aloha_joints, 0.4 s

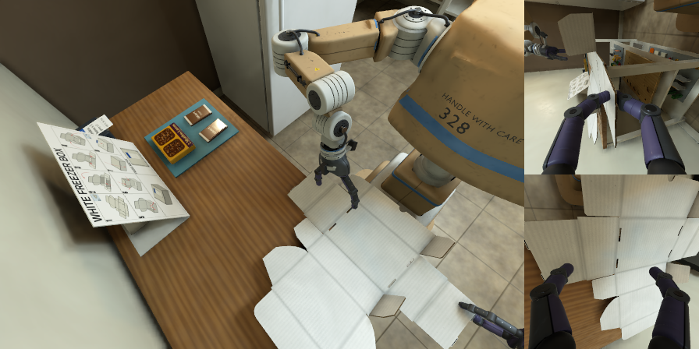R joints 88 43 -77 120 -78 1 81, 368 -162 921, 11 37 -92, 4 93 38, 115, tips 0 -66 146, 0 66 146. L joints 33 67 -63 87 -32 50 29, 345 262 835, 15 -94 -30, -6 30 -95, 0, tips 0 7 146, 0 -8 146. Torso joints 465. Base. Camera 667 -76 1574, -25 -38 -89, -73 67 -8
[0.577, 1.175, -1.091, 1.521, -0.555, 0.875, 0.505, 0.00, 0.000, 0.007, 0.146, 0.000, -0.008, 0.146, 1.529, 0.749, -1.343, 2.095, -1.354, 0.017, 1.409, 0.91, 0.000, -0.066, 0.146, 0.000, 0.066, 0.146, 0.465, 0.000, 0.000, 0.000]

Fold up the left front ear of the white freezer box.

[0.596, 1.180, -1.129, 1.525, -0.525, 0.877, 0.518, 0.00, 0.000, -0.003, 0.141, 0.000, 0.009, 0.138, 1.819, 0.047, -1.836, 1.600, -1.243, 0.118, 1.594, 0.91, 0.000, -0.066, 0.146, 0.000, 0.066, 0.147, 0.467, 0.000, 0.000, 0.000]
